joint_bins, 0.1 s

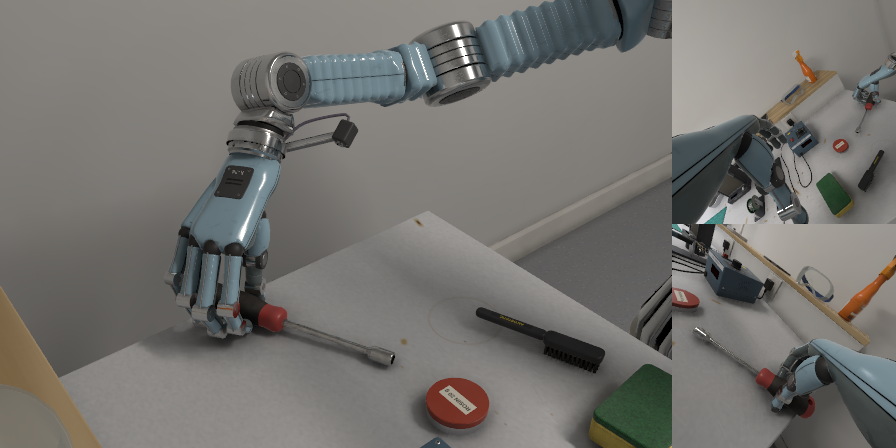R joints 73 43 -24 48 73 -64 -24, 773 -208 18, -8 5 -100, 86 51 -5, 29, tips 17 67 128, 25 112 128, 6 113 128, -11 111 123, -27 112 106. L joints 107 79 -44 123 82 -98 68, 505 147 287, 0 0 -100, -100 0 0, 108, tips 16 -23 126, 25 -155 127, 6 -155 127, -11 -156 122, -28 -156 103. Torso joints 269. Camera 1072 375 547, -49 -68 -55, -80 60 -2

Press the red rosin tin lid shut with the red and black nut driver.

128 128 128 128 128 128 128 29 128 130 127 128 127 127 128 126 128 128 128 128 128 128 128 128 128 128 128 128 128 128 255 128 128 128 128 128 128 128 128 128 128 128 128 128 128 128 128
